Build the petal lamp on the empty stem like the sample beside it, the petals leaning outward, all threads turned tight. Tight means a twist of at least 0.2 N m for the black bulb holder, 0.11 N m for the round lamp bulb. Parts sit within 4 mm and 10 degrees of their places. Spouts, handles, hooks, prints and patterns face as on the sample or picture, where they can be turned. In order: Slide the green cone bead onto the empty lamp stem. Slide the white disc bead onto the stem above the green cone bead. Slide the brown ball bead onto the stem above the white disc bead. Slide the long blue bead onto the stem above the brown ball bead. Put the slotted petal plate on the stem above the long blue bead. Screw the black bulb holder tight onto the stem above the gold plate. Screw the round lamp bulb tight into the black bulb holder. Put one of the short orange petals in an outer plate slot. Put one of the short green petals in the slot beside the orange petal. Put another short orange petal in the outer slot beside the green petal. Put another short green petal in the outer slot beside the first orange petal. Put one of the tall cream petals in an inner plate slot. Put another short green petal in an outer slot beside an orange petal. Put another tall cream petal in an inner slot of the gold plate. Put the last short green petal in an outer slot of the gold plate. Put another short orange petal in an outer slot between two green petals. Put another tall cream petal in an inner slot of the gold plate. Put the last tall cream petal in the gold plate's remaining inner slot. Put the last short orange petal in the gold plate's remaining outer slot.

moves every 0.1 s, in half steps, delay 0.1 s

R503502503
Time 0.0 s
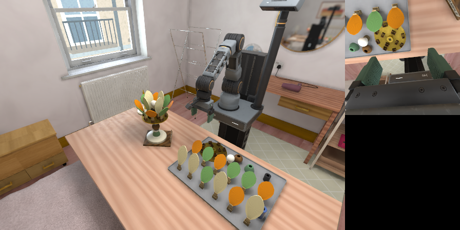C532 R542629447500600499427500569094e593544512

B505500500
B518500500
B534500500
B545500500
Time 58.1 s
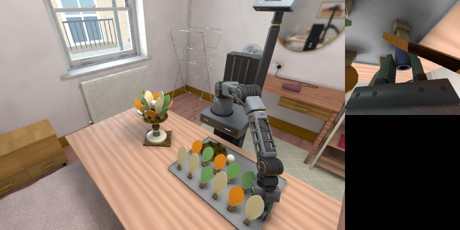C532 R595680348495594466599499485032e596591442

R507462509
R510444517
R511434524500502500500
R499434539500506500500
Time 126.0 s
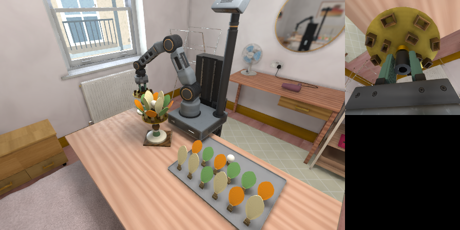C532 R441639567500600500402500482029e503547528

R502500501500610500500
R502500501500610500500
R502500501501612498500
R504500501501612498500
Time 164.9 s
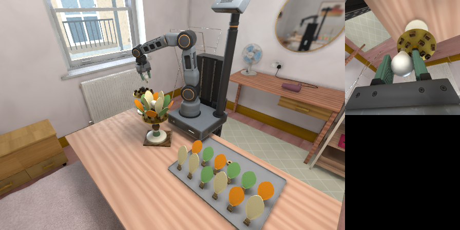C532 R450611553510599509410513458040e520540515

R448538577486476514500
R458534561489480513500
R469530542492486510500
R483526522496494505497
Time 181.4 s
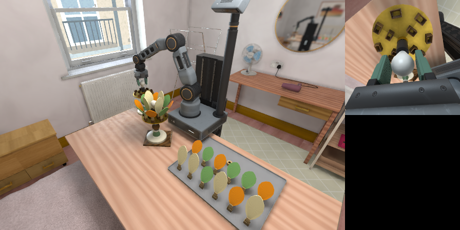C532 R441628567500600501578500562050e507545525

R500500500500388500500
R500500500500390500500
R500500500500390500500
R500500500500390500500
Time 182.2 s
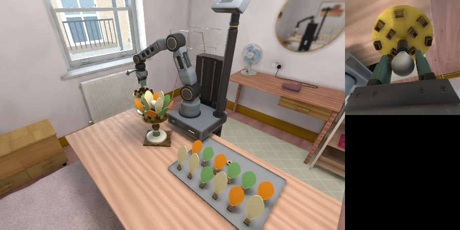C532 R441629567499600501430499572050e507545525

R500500500500388500500
R500500500500388500500
R500500500500390500500
R501500498500390500500
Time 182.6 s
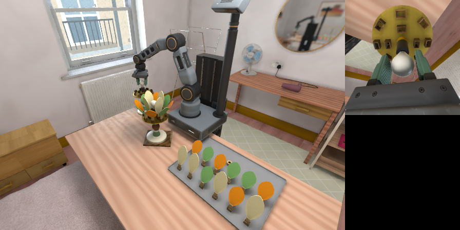C532 R441629567499600500400499496050e507545525

R501500498498390499500
R500498500498398499500
R499500502500436500500
R500500500
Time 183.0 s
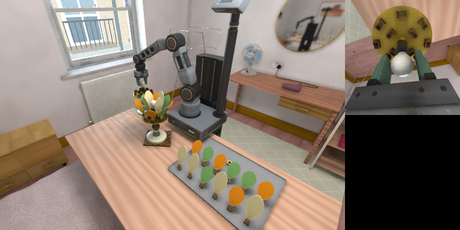C532 R441628567500600499425499434050e507545525

R501500498500496500500
R500500500500500500497
R500500500
hold
hold
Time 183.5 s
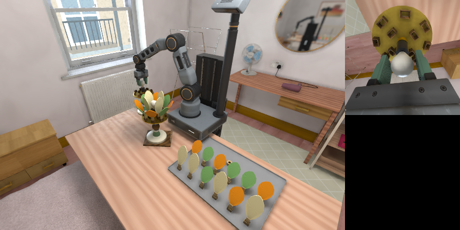C532 R441629567500600499426499433050e507545525

R500500500500500500497
hold
R500500500500500500497
hold
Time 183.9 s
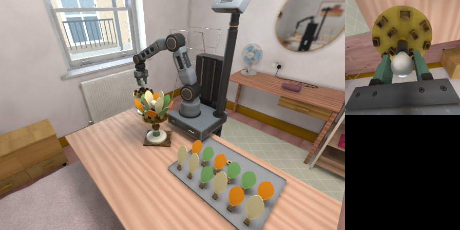C532 R441629567500600499426500433041e507545525

R500500500500500500497
hold
R500500500500500500497
R498500499500500500497
R498500499500500500497
R498500499500500500497
R500500500500500500497
R500500500500506500497
R498500499500542500497
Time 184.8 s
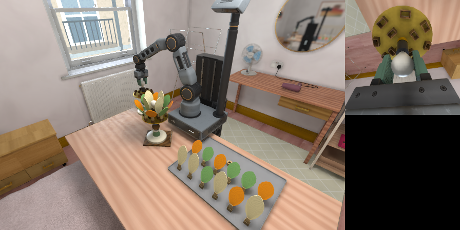C532 R441629567500600499426499433040e507545525

R498500499500580500497
R500500500502598501497
R500500500502600501497
R500500500500600500500
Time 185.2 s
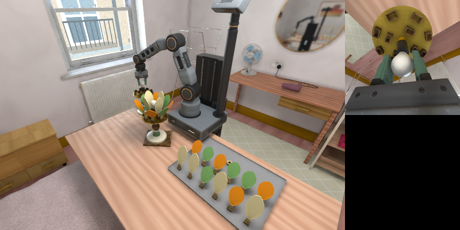C532 R441629567499600500401499485040e507545525

R500500500500600500500
R500500500501600498500
R500500500501602498497
R502500501500602500500
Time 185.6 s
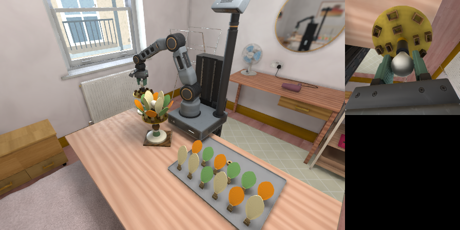C532 R441629567499600500418499557040e507545525

R503500499500600500500
R503500499500600500500
R503500499500600500500
R503500499501602498500
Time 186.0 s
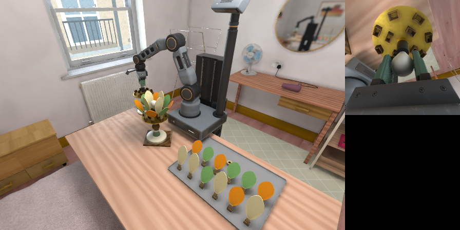C532 R441629567499600501480499598040e507545525

R503500499501602498500
R503500499500600500500
R503500497500596500500
R503500497501572498500
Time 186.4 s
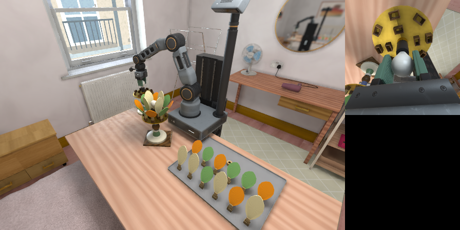C532 R441629567499600501553500585040e507545525

R503500497501546498500
R503500497501536498500
R501500496501534498500
R501500496501532498500
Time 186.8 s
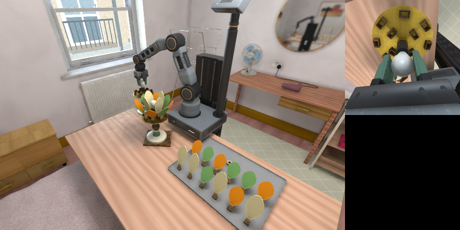C532 R441629568500600501580500560040e507545525

R501500496501536498500
R501500496501560498500
R501500496501584498500
R501500496501576498500
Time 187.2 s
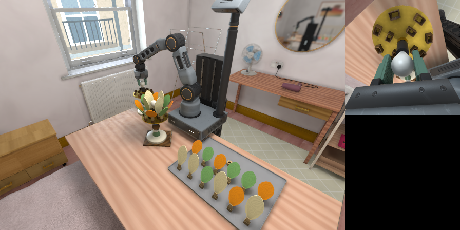C532 R441629568500600501597500525040e507545525

R501500496501558498500
R501500496501550498500
R501500496499550497500
R501500496498550499500
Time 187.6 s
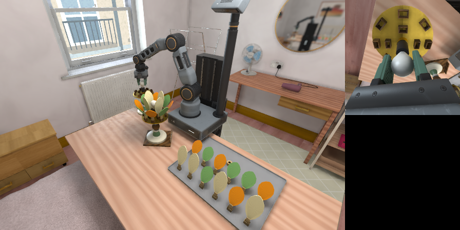C532 R441629568500600501598500479040e507545525

R501500496500548500500
R500500496499548497500
R500500496499548497500
R500500496500548500500
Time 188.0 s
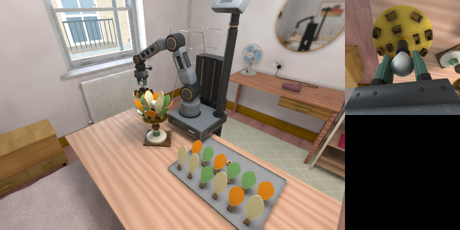C532 R441629568500600500584500445040e507545525

R500500496498548499500
R500500496498548499500
R500500496498548499500
R499500497498550499500
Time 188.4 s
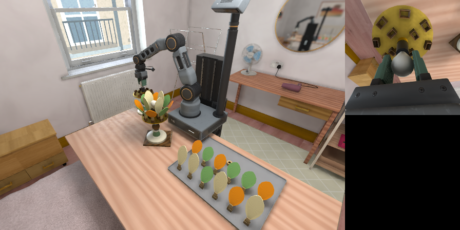C532 R441629567500600500558500419040e507545525

R499500497498550499500
R499500497500548500500
R499500497500548500500
R499500497498548499500
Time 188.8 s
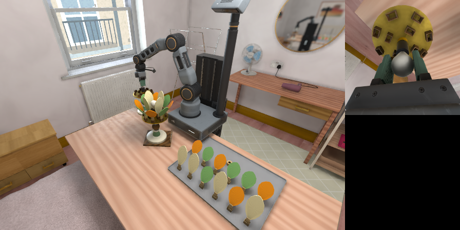C532 R441629567500600500525500403040e507545525

R499500497498548499500
R499500497500548500500
R499500497500548500500
R499500497498548499500
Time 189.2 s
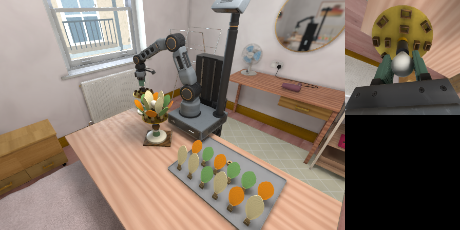C532 R441629567500600500488500401040e507545525

R499500497500546500500
R499500497500530500500
hold
hold
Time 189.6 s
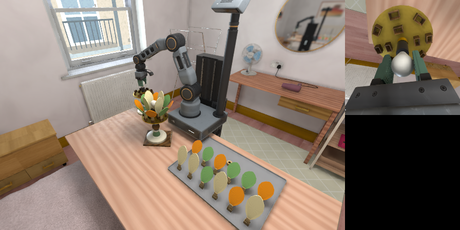C532 R441629567500600500462500408040e507545525

R498500499500500500510
hold
hold
hold
hold
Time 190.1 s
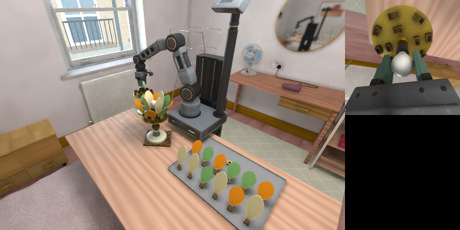C532 R441629567500600500462500408050e507545525

hold
R500498500500492500500
R500498500500460500500
R500500500500426500500
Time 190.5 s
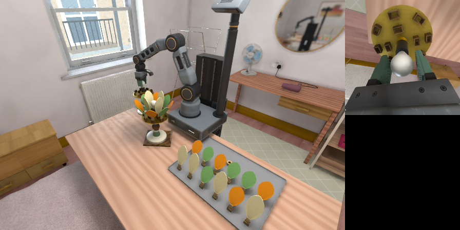C532 R441629567500600500474500403050e507545525

R500500500498412499500
R500500500498408499500
R500500500500408500500
R503500499500408500500
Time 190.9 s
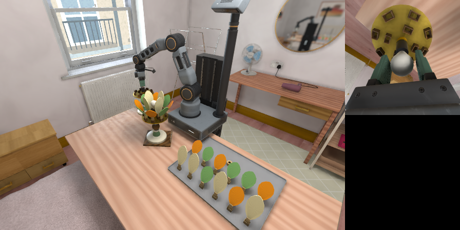C532 R441629567501600500541500409050e507545525

R500500500500408500500
R500500500500408500500
R500500500498408499500
R500500500498408499500
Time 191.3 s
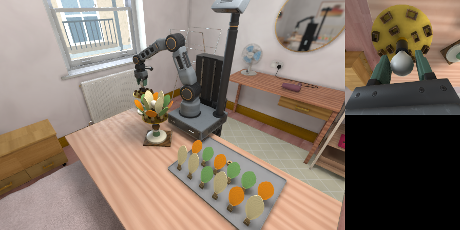C532 R441629567501600500590499456050e507545525

R500500500500408500500
R500500500499414502500
R500500500500446500500
hold
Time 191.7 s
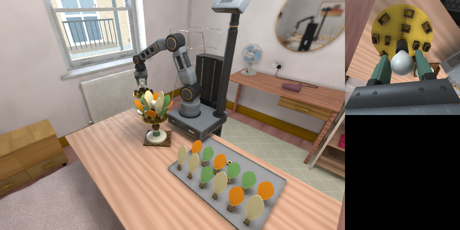C532 R441629567500600501599500512050e507545525

R500500500500498500500
R500500500500500500497
hold
R500500500
R500498500500500500497
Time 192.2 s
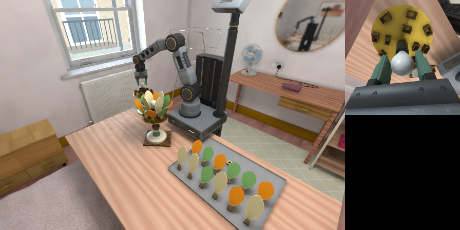C532 R441629567501600501599499513050e507545525

R500498500500500500497
R500500500500500500497
hold
R500500500500500500497
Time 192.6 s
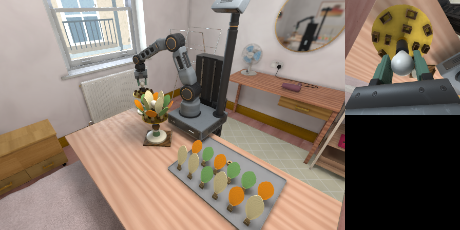C532 R441629567501600501599499513044e507545525

R500500500
R500500500500500500497
hold
R500500500500500500497
R500500500500500500497
R500500500500500500497
R500500500500500500497
R500500500500500500497
R500500500500500500497
R500500500500500500497
R500500500500500500497
R500500500500504500497
R500500500500522500497
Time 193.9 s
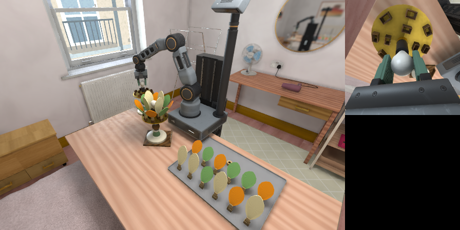C532 R441629567501600501599499512040e507545525

R500500500500540500497
R500500500500548500500
R500500500500494500500
hold
